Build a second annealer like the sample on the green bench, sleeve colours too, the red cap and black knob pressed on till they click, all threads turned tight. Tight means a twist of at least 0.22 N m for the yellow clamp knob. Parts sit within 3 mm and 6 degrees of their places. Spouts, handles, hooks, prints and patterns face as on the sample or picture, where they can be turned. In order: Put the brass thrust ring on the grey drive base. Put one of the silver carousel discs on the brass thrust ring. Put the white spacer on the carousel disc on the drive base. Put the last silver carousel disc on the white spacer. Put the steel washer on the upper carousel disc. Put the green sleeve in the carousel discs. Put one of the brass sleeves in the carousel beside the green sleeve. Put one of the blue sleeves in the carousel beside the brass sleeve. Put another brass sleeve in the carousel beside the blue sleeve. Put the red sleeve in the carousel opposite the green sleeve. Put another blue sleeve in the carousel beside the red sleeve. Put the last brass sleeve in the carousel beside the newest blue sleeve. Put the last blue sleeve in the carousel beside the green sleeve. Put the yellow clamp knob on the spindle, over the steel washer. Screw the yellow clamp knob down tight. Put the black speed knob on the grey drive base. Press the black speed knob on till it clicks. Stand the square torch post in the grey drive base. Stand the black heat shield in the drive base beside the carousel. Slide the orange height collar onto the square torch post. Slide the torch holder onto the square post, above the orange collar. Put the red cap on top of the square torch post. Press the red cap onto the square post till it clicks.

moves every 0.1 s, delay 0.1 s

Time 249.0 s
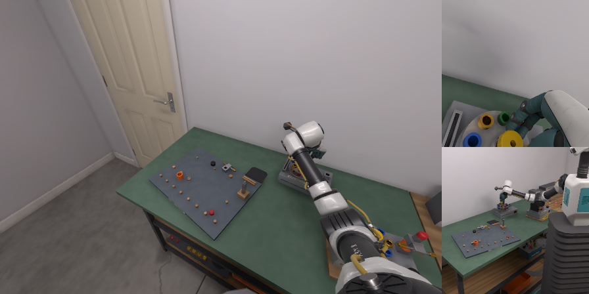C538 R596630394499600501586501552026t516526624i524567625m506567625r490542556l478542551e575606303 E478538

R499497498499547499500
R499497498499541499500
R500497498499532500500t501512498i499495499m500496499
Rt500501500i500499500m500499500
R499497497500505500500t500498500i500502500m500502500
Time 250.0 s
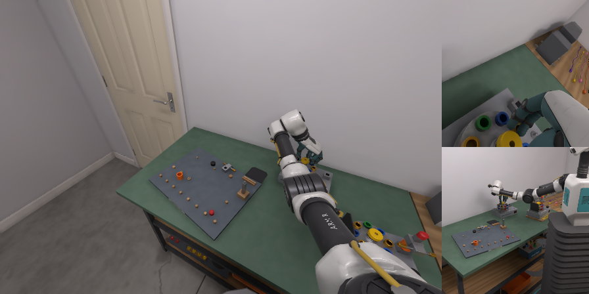C538 R596630394500600500598500480039t515520625i524573625m506574625r490541558l478541552e555593320 E478538

R500498498501456500500r500499503
R500498497501449500500r500500502l500500502
R500498498500445501500r500500502
R499498498500442500500l500500502
R499498499500442501500r500500502
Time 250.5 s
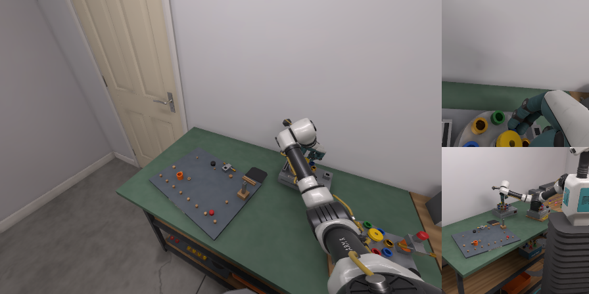C538 R596630394500600500588500548041t515519624i523574625m506574625r491540564l479540558e573606304 E478538

R498498499501442501500
R499497499500443501500l500499501
R499497499501447501500
R500497500501453501500
R500497500501457502500
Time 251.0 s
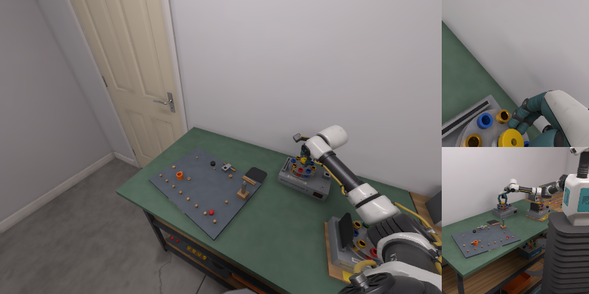C538 R596630394501600499515501599041t515519624i523574625m507574625r491540566l479539560e599593290 E478538

R500497500500459501500
R501497500500459501500
R500498500500460500500t500505500i500495500m500495500
R499498500501463501500
R498498499501465500500t500505500i500495500m500495500
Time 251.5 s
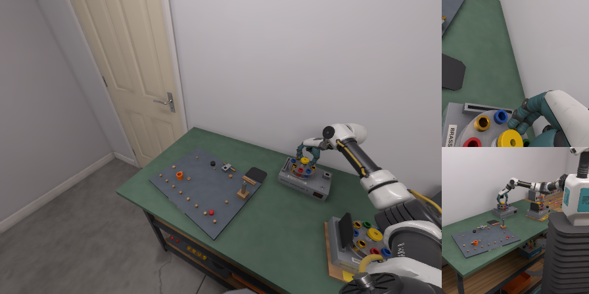C538 R596630394500600499455501589040t515519624i523574625m506574625r491540566l479539560e599587295 E478538

R499498498500468500500t499505500i500495500m500495500
R498498498500478500500i500499500m500495500
R497498497500491500500t500503499i500498499m500498499
R499499497500505499500t501512497i499495499m500497498r500501498l500501498
R500499497500516499500t502521494i499491498m500494497r500500497l501500497
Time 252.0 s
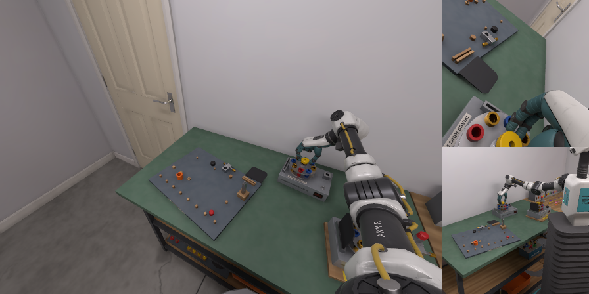C538 R596630394499600500419499558029t515523625i524568625m506567625r491540566l479539560e587584309 E478538

R500498497500527499500t502519495i499492498l501501497
R499498497500535500500t502519495i499491498m499491498r500500497l501501497
R499498498500539500500i499490497m499491497r500500497
R498498498500540500500t503520494i499489497m499489496l500500498
R498498498501541500500r499500497l500500498
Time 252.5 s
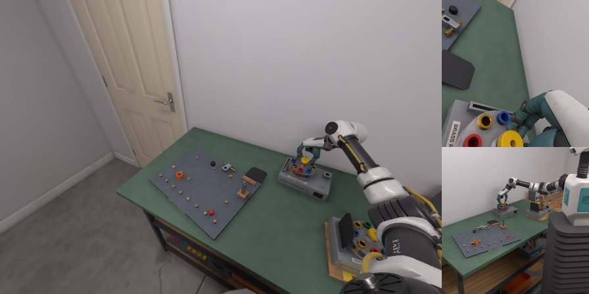C538 R596630394500600499444501583027t515526624i524568625m506568625r491540562l479540556e599587295 E478538

R498498498501543500500l500500498
R499498499500545500500r500501497l500501498
R499498499500548500500
R499498499500552499500i498489497l500501498
R499498499500556499500m500490497r499501499
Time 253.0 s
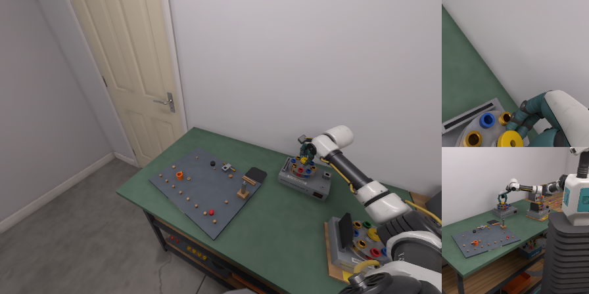C538 R596630394499600500517501599026t515527624i524568625m506568625r490541557l479541553e599593290 E478538

R499498499499559499500
R499498499499559499500
R499498499499559499500t502521494r500502499
R499498498499558499500
R499498498499552499500
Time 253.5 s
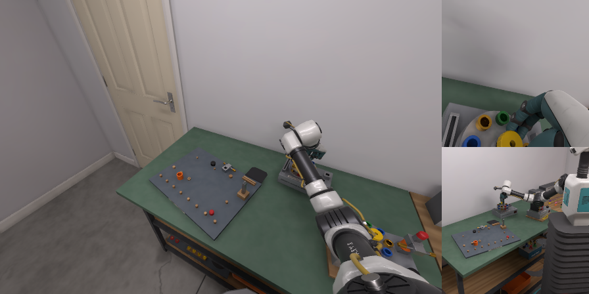C538 R596630394499600500589501545026t516526624i524567625m506567625r490542556l478541551e572605304 E478538

R499498498499545499500
R499498498499539500500
R499498498500527500500
R499498498500513500500
hold
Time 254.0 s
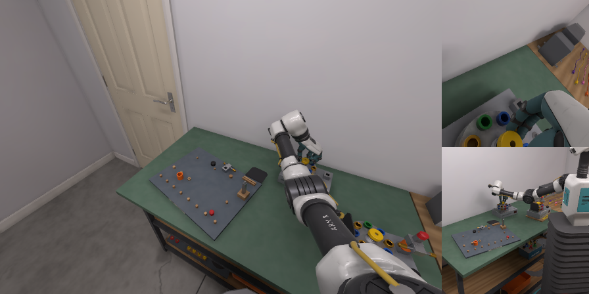C538 R597630394499600500597501476026t515526624i524567625m506567625r490543556l478541551e555592321 E478538

hold
Rt502518495i499491498m500492497
R499498498500498500500t501508498i499496499m500497499
Rt500499500i500501500m500501500
R499498498500498500500t500497500i500503500m500503500
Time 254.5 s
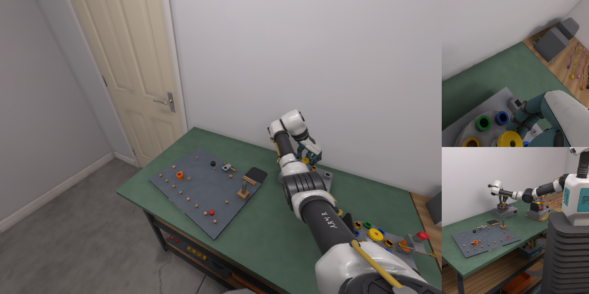C538 R596630394500600500597500475027t515526624i524568625m506567625r490543556l478541551e554592321 E478538

R499498498500493500500t500495500i500504500m500504500
R499498498500484500500t500494500i500506500m500506500r500499504l500499502
R500498498500471500500t500496500i500504500l501498505
R500498498501460500500i500502500r500498507l500499504
R501498498501451500500
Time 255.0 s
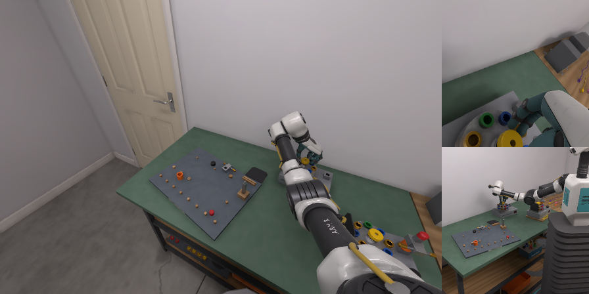C538 R596630394500600499599500488039t515520624i524574625m506573625r490542558l478541552e558598316 E478538

R500497498501446500500r500501503l500500502
R499497499500444500500r500500502
R499497499500443500500r500500502
R499498499500442501500r500499502l500500502
R499498499500442501500
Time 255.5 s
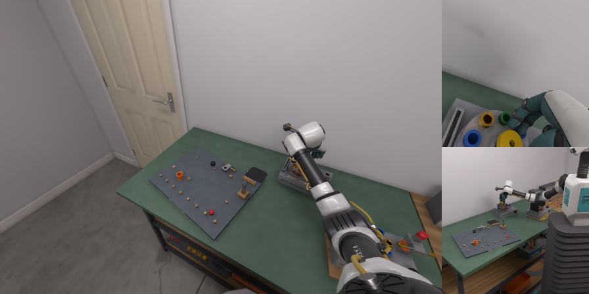C538 R596630394501600499570500571041t515519624i524574625m506575625r490541565l478540557e582605298 E478538

R499497499501446501500
R499497499501451501500l501500501
R499496500501456502500
R500497500500458502500l501499501
R501497501500459501500
